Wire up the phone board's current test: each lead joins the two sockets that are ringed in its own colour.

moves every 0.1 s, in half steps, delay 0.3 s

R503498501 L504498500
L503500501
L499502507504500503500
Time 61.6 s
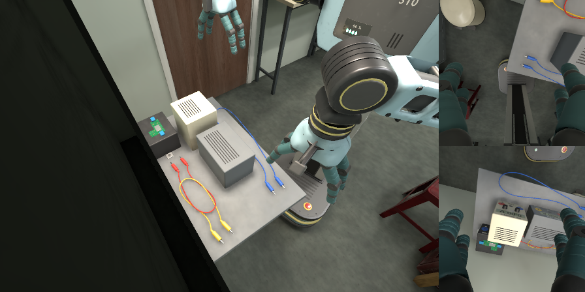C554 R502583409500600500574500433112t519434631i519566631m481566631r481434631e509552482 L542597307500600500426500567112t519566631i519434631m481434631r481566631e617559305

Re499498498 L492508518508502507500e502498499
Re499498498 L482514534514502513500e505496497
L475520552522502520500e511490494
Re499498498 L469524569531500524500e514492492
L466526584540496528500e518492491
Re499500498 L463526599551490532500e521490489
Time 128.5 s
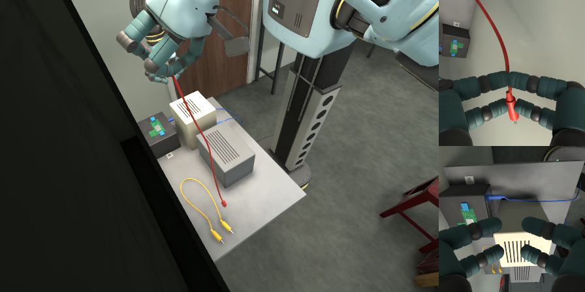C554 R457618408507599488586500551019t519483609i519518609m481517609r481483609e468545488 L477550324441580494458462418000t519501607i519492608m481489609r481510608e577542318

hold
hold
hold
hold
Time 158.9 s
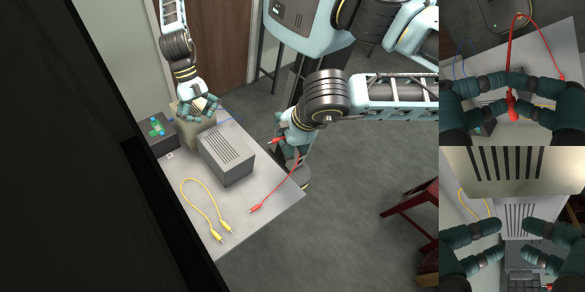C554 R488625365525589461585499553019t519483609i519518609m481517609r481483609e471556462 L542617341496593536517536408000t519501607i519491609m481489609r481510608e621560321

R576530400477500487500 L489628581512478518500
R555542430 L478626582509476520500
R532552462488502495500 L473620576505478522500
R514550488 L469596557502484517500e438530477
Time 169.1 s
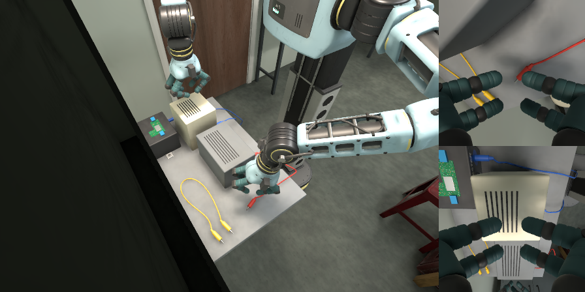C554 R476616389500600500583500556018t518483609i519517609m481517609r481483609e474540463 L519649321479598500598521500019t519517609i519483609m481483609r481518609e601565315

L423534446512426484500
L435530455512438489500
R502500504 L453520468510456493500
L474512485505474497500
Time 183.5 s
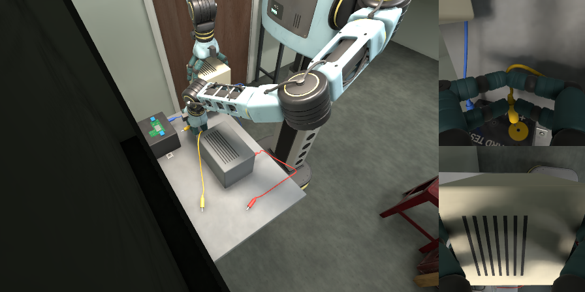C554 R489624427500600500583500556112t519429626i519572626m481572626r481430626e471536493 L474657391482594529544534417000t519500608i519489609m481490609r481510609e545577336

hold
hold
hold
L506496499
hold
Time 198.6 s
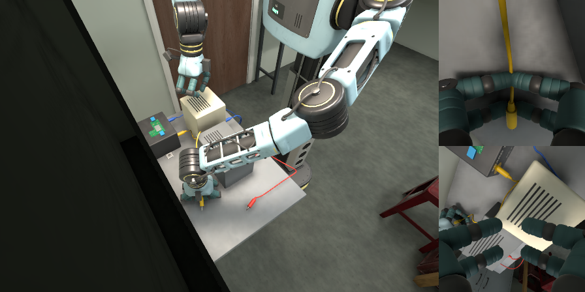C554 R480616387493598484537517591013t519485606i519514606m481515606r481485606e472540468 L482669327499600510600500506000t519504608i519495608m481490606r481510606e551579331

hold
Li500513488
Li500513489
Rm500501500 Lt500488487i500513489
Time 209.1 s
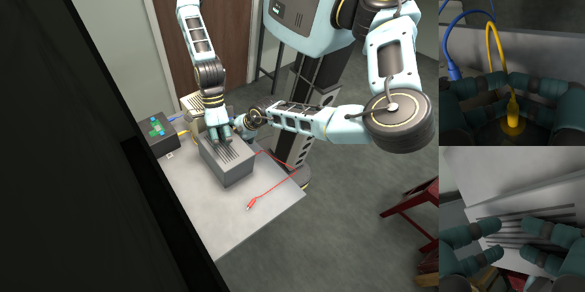C554 R499638352511587452480549585018t519482609i519517609m481517609r481483609e478564449 L512661381467589533547545424002t519506607i519487609m481491609r481510610e579575317

R498480510i500511504m500513505 L503498505t500494501
R493458517502500499500i500509503m500511504e490470512 L509490504t500495501
R485438531507500501500i500505501m500507502 L522478502499500498500m500502500
R471424556515500503500i500494497m500496498 L545454494494498494500t500499500
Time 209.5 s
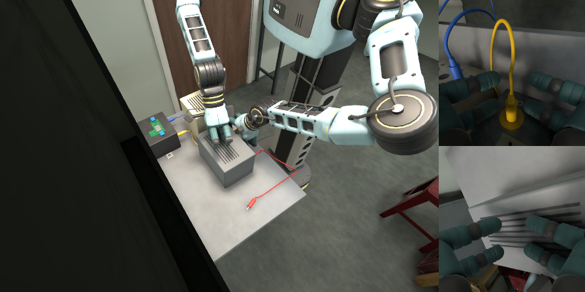C554 R499637351511587452480549585024t519482609i519522612m481522612r481483609e478563449 L513660381467588533547546424025t519522609i519481609m481479609r481521608e580575317

R458424582525500505500i500489495m500488495 L565436481487498484500
R447440601529500507500i500489495m500487494 L575432458475496470500
R439462610529500507500 L578440433468494458500
R436482614528500505500i500496498 L577458411469494460500
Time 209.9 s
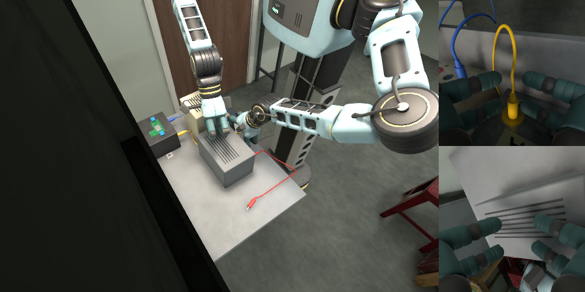C554 R497630355510589455480546586030t519482609i519529614m481530615r481483609e476557452 L516657381467589532547545424019t519518609i519482609m481482609r481518609e583573317

R434494615525500505500 L577474393475492466500
R436500614524500503500m500499499 L577486386480492475500
R440500609522500504500 L579492381483490477500
R449500595520500503500 L579494381485490481500
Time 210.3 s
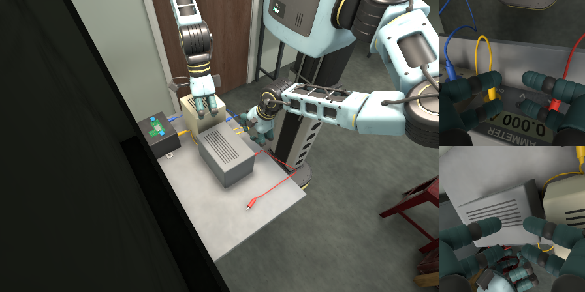C554 R488622371507594467479533592020t519482609i519519610m481518610r481483609e472550462 L527648372482597519555526421019t519517609i519482609m481483609r481518609e590566315

R459500576515500503500 L574496379485490481500
R475502550 L554504376486488482500
R486502525507500501500 L524514376490484485500
R495502512 L478526387492480489500
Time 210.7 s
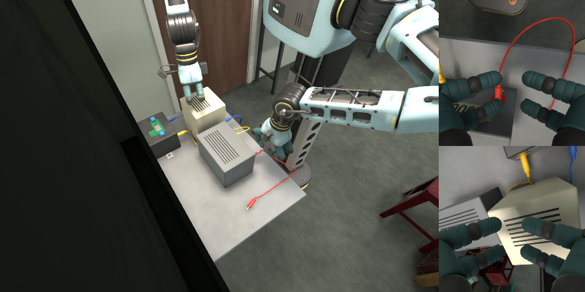C554 R479623387505598478479522595019t519482609i519518609m481517609r481483609e469548473 L539646354494599509561511422019t519517609i519482609m481483609r481518609e606564316

L438538402496478493500
R499500503 L411548423496478497500e391502474
Re503494496 L404552443497482499500e385506480
L416546461496486502500
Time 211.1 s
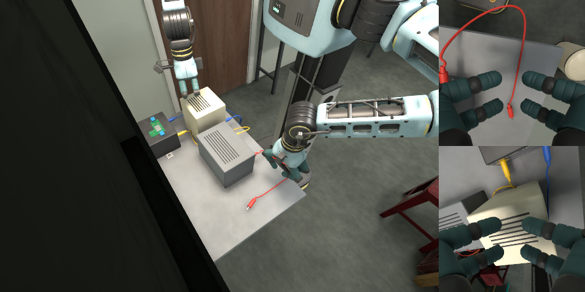C554 R475623393504598483478518596019t519482609i519518609m481517609r481483609e468548476 L545648335501600504567502426019t519517609i519482609m481483609r481518609e613563318

L435536476496490502500
L462522489
L480512497
hold
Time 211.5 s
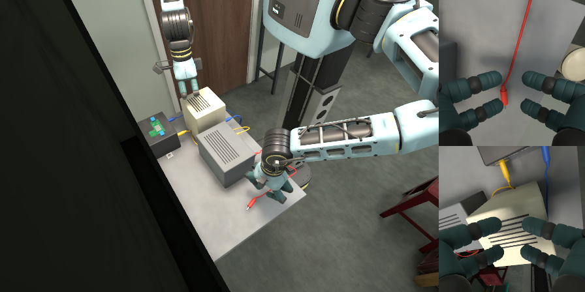C554 R475623393504599483478517596019t519482609i519518609m481517609r481483609e469547476 L531656324503600503574500433019t519517609i519482609m481483609r481518609e597564315

hold
hold
L501500502500500500500
L499510503
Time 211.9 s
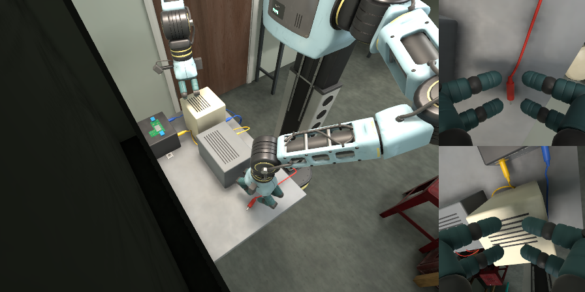C554 R475623393504599483478517596019t519482609i519518609m481517609r481483609e469547476 L527659322502600503576500435019t519517609i519482609m481483609r481518609e591565315

L500522504502504499500
L498538505502506499500
L498548505502508499500
L497546504501506497500
L497538504
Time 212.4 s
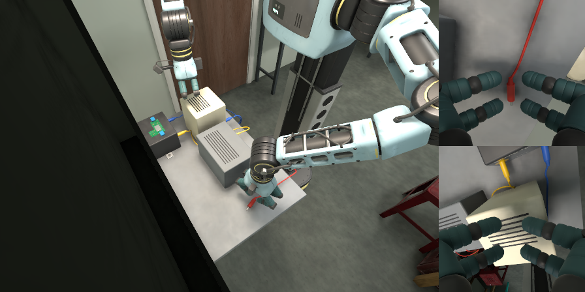C554 R475623393504599483478517596019t519482609i519518609m481517609r481483609e469547476 L526660322502600503576500435019t519517609i519482609m481483609r481518609e591566315

L499526503
L500516504
hold
L504508503r500500501
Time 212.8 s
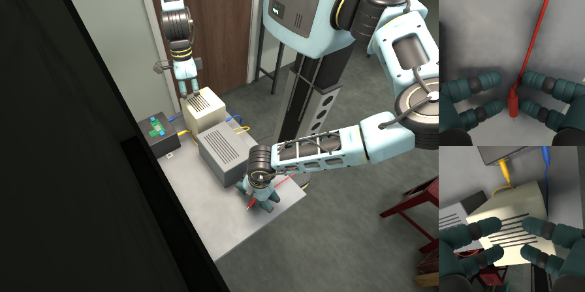C554 R475623393504599484478517596019t519482609i519518609m481517609r481483609e469547476 L526667323504600504574500432019t519517609i519482609m481483609r481518609e587568315

Lm500499502r500500502
hold
Lm500498503
Lr500500503
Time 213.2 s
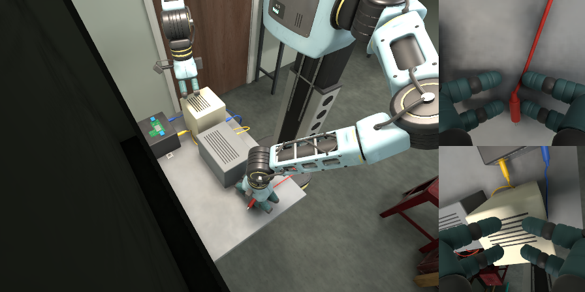C554 R475623393504599483478517596019t519482609i519518609m481517609r481483609e469547476 L526669323503600503574500432019t519517609i519482609m481484607r481517608e586569315

Lt500495500i500505500m500503502r500496502
hold
Lt500495500i500505500m500504501r500496501
Lt500495500i500505500m500503501r500496501
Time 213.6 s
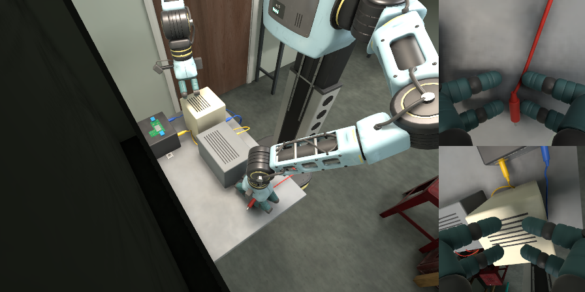C554 R475623393504599483478517596019t519482609i519518609m481517609r481483609e469547476 L526669323503600503574500432019t519517609i519482609m481484608r481517608e586569315

Lt500495500i500505500m500498501r500501501
Lt500495500i500505500
L504506503502500499500t500495500i500505500
Lt500495500i500504500m500498502r500502502
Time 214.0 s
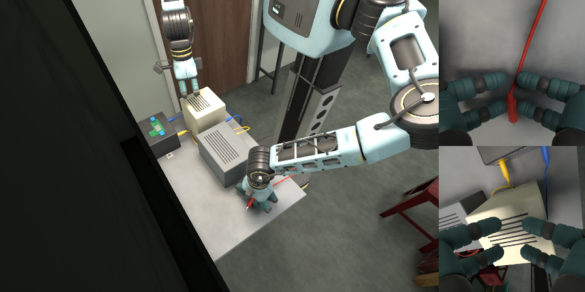C554 R475623393504599483478517596019t519482609i519518609m481517609r481483609e469547476 L526669323503600503574500432007t519511609i519488609m481487607r481512607e586569315

Lt500496500i500504500
Lt500495500i500505500
Li500505500
Lt500495500
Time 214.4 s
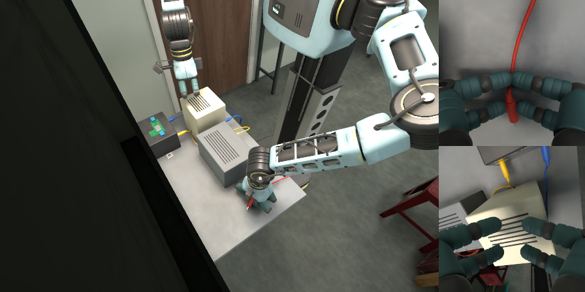C554 R475623393504599483478517596019t519482609i519518609m481517609r481483609e469547476 L526669323503600503573500432000t519506609i519493609m481486607r481512607e586569315

Lt500499499i500506499
Li500502499m500500501r500500501
Lt500492493i500511491m500510494r500490494
Lt500486487i500519481m500518485r500482485
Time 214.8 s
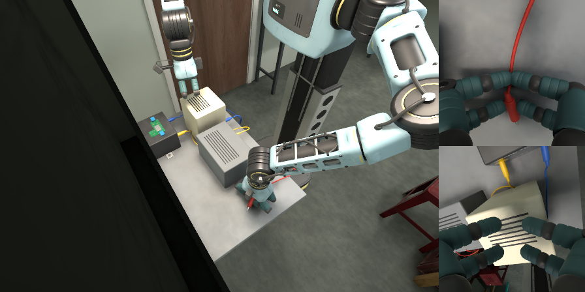C554 R475623393504599483478517596019t519482609i519518609m481517609r481483609e469547476 L526668323503600504573500432000t519504610i519493610m481485608r481513608e586569315

Lt500483482i500523473m500522478r500478478
Lt500483483i500523474m500520480r500480480
Lm500520481r500481481
Lt500484484
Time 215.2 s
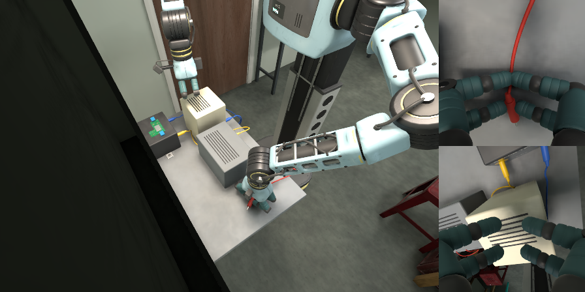C554 R475623393504599483478517596019t519482609i519518609m481517609r481483609e469547476 L525669323503600504573500432000t519505609i519494609m481488607r481510607e586569315

hold
hold
Lt500484486i500508502m500520486r500481485
Li500512490
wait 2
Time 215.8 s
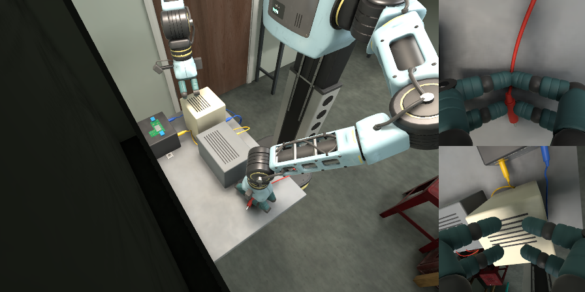C554 R475623393504599483478517596019t519482609i519518609m481517609r481483609e469547476 L525669323503600504574500432000t519504609i519494609m481489606r481509606e586569315

Li500512490
hold
Li500512491m500520484
hold
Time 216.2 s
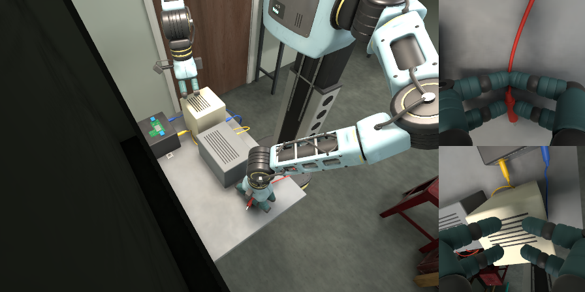C554 R475623393504599483478517596019t519482609i519518609m481517609r481483609e469547476 L526669323503600503574500432000t519502609i519491609m481488608r481509607e586569315

hold
L503502501
L504498500502504499500
L509496495501522497500
L513496491501540497500
L517498489499556498500
L516500487500560500500e502492499
L513502491500546500500
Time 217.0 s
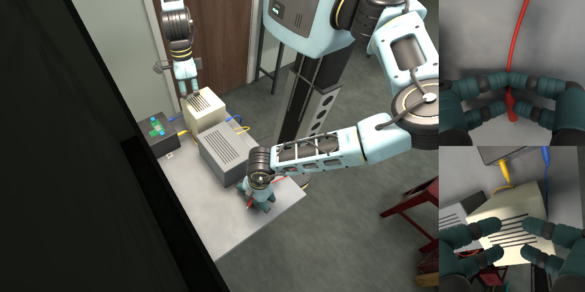C554 R475623393504599483478517596019t519482609i519518609m481517609r481483609e469547476 L526668322503600503570500428000t519501609i519490609m481488608r481508607e586569315

L509504495500528500500
hold
L503504501
hold
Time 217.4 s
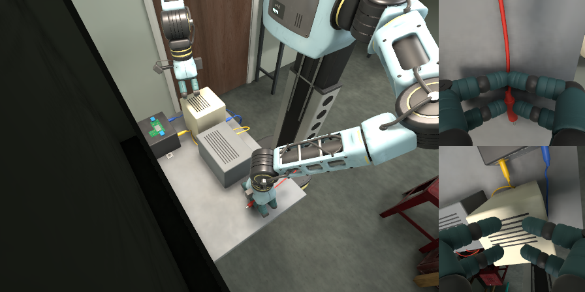C554 R475623393504599483478517596019t519482609i519518609m481517609r481483609e469547476 L528668320504600502547500412000t519501609i519490609m481488609r481508607e587568315

hold
Lt500498494i500498500m500508496r500494496
Lt500518499i500491500m500494500r500511502
Lt500521500i500490500m500493500r500512502
Li500493501m500493501r500512502
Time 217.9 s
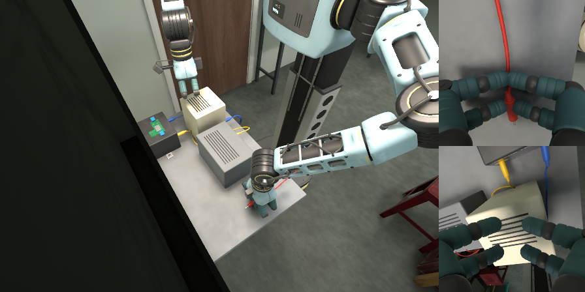C554 R475623393504599483478517596019t519482609i519518609m481517609r481483609e469547476 L528668320504600502544500410000t519501609i519490609m481488609r481508607e587568315

Lt500504502i500498500m500494502r500509502
Lt500498501i500501500m500495502r500507502
Lr500505503
hold
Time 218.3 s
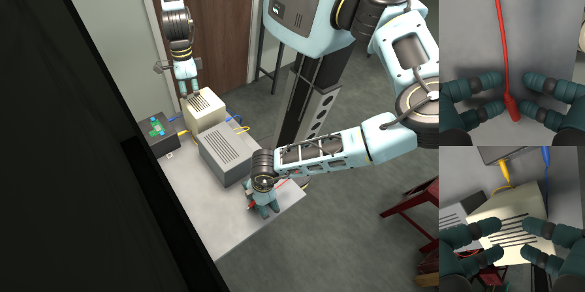C554 R475623393504599483478517596019t519482609i519518609m481517609r481483609e469547476 L528669320504600502544500410022t519520608i519482609m481484608r481517608e587568315

Lm500497502r500502503
hold
L504500503m500498503r500501503
L502498504m500499503r500501503
L502496504502496499500r500500503
L502496508502480499500
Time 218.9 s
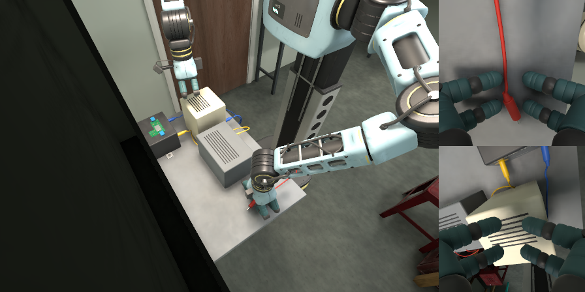C554 R475623393504599483478517596019t519482609i519518609m481517609r481483609e469547476 L528668320504600502544500410019t519518609i519483609m481481608r481520608e587568315

L503498514502462499500m500500501r500499502
L501504515499460498500r500499501
L502508512499468498500
L502510508m500501500
